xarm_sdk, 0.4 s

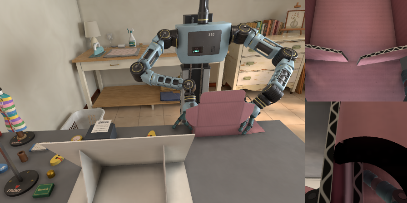R 515 -134 782, 63 -1 -78, 2 100 0, 112, tips 19 -92 115, 19 92 115, -19 13 128, -19 -9 127. L 479 88 779, 2 -69 -72, -100 -1 -2, 112, tips 17 74 128, 19 -84 121, -19 -75 125, -19 69 127. Base. Camera 1236 -294 1332, -88 -3 -47, -1 100 -6
right.set_servo_cartesian([515.3, -133.8, 781.8, -179.8, 39.0, 179.1])
right.set_gripper_position(850)
right.move_thumb(18.6, -92.1, 115.0)
right.move_index(18.6, 91.8, 114.9)
right.move_middle(-18.6, 13.5, 128.2)
right.move_ring(-18.6, -9.3, 126.8)
left.set_servo_cartesian([479.3, 87.5, 779.2, -178.5, -44.0, -90.4])
left.set_gripper_position(850)
left.move_thumb(17.4, 73.8, 127.7)
left.move_index(18.6, -84.4, 121.3)
left.move_middle(-18.6, -75.1, 124.9)
left.move_ring(-18.6, 68.8, 127.3)
base.move(0.0, 0.0, 0.0)

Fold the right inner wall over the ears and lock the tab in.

right.set_servo_cartesian([515.7, -132.0, 777.0, -180.2, 39.9, 179.2])
right.move_thumb(18.7, -92.1, 115.1)
right.move_index(18.6, 89.6, 116.8)
right.move_middle(-18.6, 4.7, 123.1)
right.move_ring(-18.6, -0.8, 122.4)
left.set_servo_cartesian([479.9, 87.9, 774.6, -180.0, -43.8, -89.4])
left.move_thumb(17.5, 70.4, 129.4)
left.move_index(18.6, -77.9, 125.7)
left.move_middle(-18.6, -66.6, 128.0)
left.move_ring(-18.6, 59.8, 130.6)
base.move(-0.1, 0.0, 0.0)
